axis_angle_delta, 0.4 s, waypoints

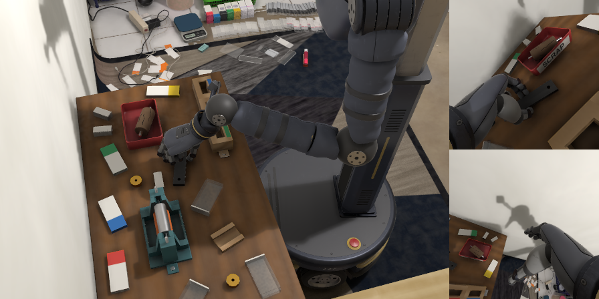R 542 6 403, 0 0 -100, 100 0 0, 96, tips 15 -12 123, 21 106 124, 4 106 125, -13 107 122, -28 104 102. L 469 217 16, 1 0 -100, -100 2 -1, 30, tips 16 -25 124, 24 -70 125, 6 -70 125, -10 -40 66, -21 -39 59. Camera 360 993 1029, 0 -62 -79, -100 1 -1

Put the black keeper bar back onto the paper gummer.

right position: 0.0 0.0 0.0
left position: 0.0 0.1 0.0; gripper: 1.1; thumb: 0.0 -0.3 0.0; index: 0.0 0.5 0.0; middle: 0.0 0.4 0.0; ring: -0.1 0.0 0.0; little: 0.0 0.0 0.0
